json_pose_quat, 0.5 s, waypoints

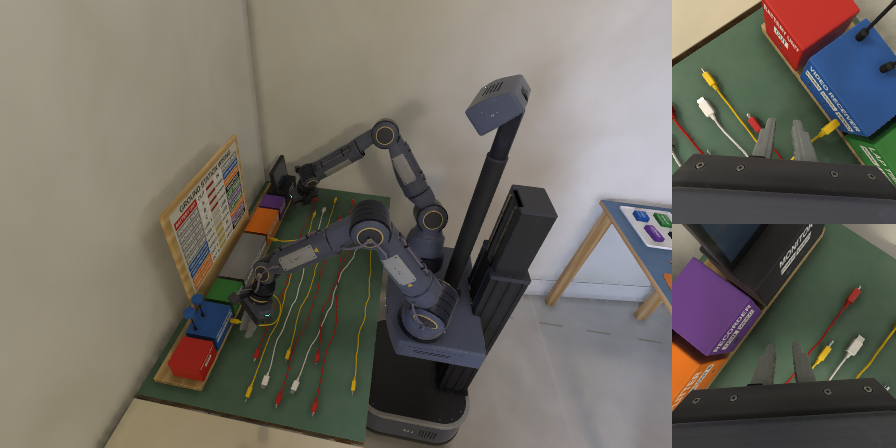R 581 -297 73, 28 -31 -91, -75 -66 0, 21. L 579 317 73, 28 31 -91, 75 -66 0, 21. Base. Camera 252 860 988, 11 -76 -65, -98 -18 4
{"right": {"position": [0.581, -0.297, 0.073], "rotation": [0.087, 0.889, -0.403, 0.198], "gripper": 0.021}, "left": {"position": [0.579, 0.317, 0.073], "rotation": [0.087, -0.889, -0.403, -0.198], "gripper": 0.021}, "base": [0.000, 0.000, 0.000]}

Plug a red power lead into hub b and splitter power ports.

{"right": {"position": [0.551, -0.422, 0.062], "rotation": [0.140, 0.741, -0.636, 0.164]}, "left": {"position": [0.548, 0.342, 0.063], "rotation": [0.140, -0.740, -0.637, -0.163]}}
